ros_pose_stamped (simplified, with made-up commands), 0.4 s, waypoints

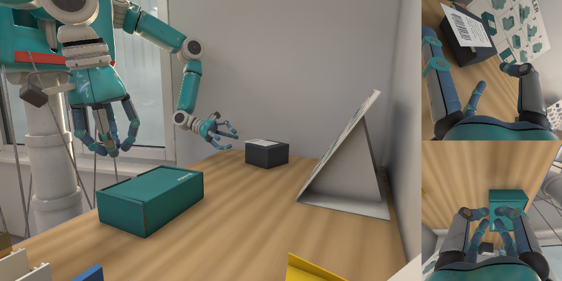R 496 -164 969, 0 21 -98, -69 71 15, 17, tips 0 -15 123, 16 0 123, 0 15 123, -16 0 123. L 455 388 877, 96 3 -28, 27 18 95, 38, tips 0 27 123, 96 0 109, 0 -25 123, -96 0 108. Base. Camera 829 -439 1057, -48 86 -20, 88 48 -2
right_pose: {position: {x: 0.4964, y: -0.1644, z: 0.9689}, orientation: {x: -0.368, y: 0.924, z: 0.099, w: 0.038}}
right_gripper: {position: 0.0172}
right_thumb: {thumb_x: 0.0000, thumb_y: -0.0154, thumb_z: 0.1229}
right_index: {index_x: 0.0156, index_y: 0.0000, index_z: 0.1228}
right_middle: {middle_x: 0.0000, middle_y: 0.0152, middle_z: 0.1229}
right_ring: {ring_x: -0.0158, ring_y: 0.0000, ring_z: 0.1229}
left_pose: {position: {x: 0.4550, y: 0.3885, z: 0.8765}, orientation: {x: 0.507, y: 0.619, z: 0.393, w: 0.453}}
left_gripper: {position: 0.0385}
left_thumb: {thumb_x: 0.0000, thumb_y: 0.0272, thumb_z: 0.1233}
left_index: {index_x: 0.0961, index_y: 0.0000, index_z: 0.1087}
left_middle: {middle_x: 0.0000, middle_y: -0.0246, middle_z: 0.1232}
left_ring: {ring_x: -0.0961, ring_y: 0.0000, ring_z: 0.1084}
base: {forward: 0.0000, left: 0.0000, turn_left: 0.000}

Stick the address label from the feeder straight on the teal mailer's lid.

right_pose: {position: {x: 0.4960, y: -0.1642, z: 0.9685}, orientation: {x: -0.367, y: 0.924, z: 0.098, w: 0.042}}
right_gripper: {position: 0.0178}
right_thumb: {thumb_x: 0.0000, thumb_y: -0.0163, thumb_z: 0.1230}
right_index: {index_x: 0.0163, index_y: 0.0000, index_z: 0.1229}
right_middle: {middle_x: 0.0000, middle_y: 0.0161, middle_z: 0.1229}
right_ring: {ring_x: -0.0152, ring_y: 0.0000, ring_z: 0.1227}
left_pose: {position: {x: 0.4524, y: 0.4731, z: 0.8721}, orientation: {x: 0.587, y: 0.507, z: 0.407, w: 0.482}}
left_gripper: {position: 0.0151}
left_thumb: {thumb_x: 0.0000, thumb_y: 0.0196, thumb_z: 0.1203}
left_index: {index_x: 0.0951, index_y: 0.0000, index_z: 0.1097}
left_middle: {middle_x: 0.0000, middle_y: -0.0148, middle_z: 0.1189}
left_ring: {ring_x: -0.0942, ring_y: 0.0000, ring_z: 0.1104}
base: {forward: -0.0010, left: 0.0000, turn_left: -0.001}
